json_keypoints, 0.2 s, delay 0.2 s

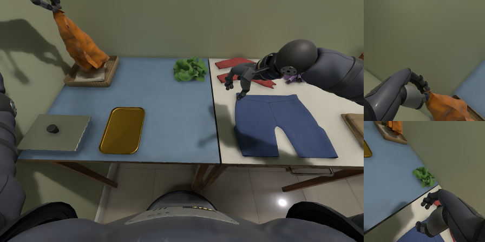R 499 -191 123, 0 0 -100, 91 42 0, 40, tips 15 19 124, 23 74 125, 6 74 125, -10 40 66, -21 39 59. L 714 429 304, 37 -12 -92, -88 28 -39, 0, tips 16 -42 122, 23 -55 124, 6 -54 124, -10 -43 56, -22 -42 51. Base. Head 0 57. Camera 120 0 515, 54 0 -84, 0 -100 0
{"right": {"points": [498.9, -190.3, 242.6, 471.9, -203.2, 122.6, 526.4, -178.2, 122.6], "thumb": [15.4, 19.3, 124.4], "index": [23.4, 74.4, 125.3], "middle": [6.1, 74.3, 124.8], "ring": [-9.6, 40.1, 65.8], "little": [-21.1, 39.0, 59.3]}, "left": {"points": [670.0, 444.0, 414.4, 705.1, 432.2, 299.8, 722.7, 426.6, 307.5], "thumb": [16.0, -41.7, 122.3], "index": [23.2, -55.3, 124.3], "middle": [5.8, -53.7, 124.1], "ring": [-10.0, -43.2, 56.0], "little": [-21.9, -42.1, 50.8]}, "base": [0.0, 0.0, 0.000], "head": [-0.001, 1.000]}

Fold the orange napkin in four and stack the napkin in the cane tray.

{"right": {"points": [498.9, -190.2, 242.6, 472.0, -203.1, 122.6, 526.4, -178.2, 122.6], "thumb": [15.3, 19.5, 124.4], "index": [23.4, 74.7, 125.2], "ring": [-9.7, 40.1, 65.9], "little": [-21.1, 39.1, 59.5]}, "left": {"points": [654.2, 438.5, 439.0, 692.3, 422.9, 325.8, 709.1, 416.2, 334.2], "thumb": [16.0, -43.9, 121.8], "index": [22.5, -53.9, 124.2], "middle": [5.8, -52.6, 123.6], "ring": [-10.3, -42.7, 55.6], "little": [-21.2, -41.3, 51.5]}, "base": [-0.2, 0.0, 0.000]}
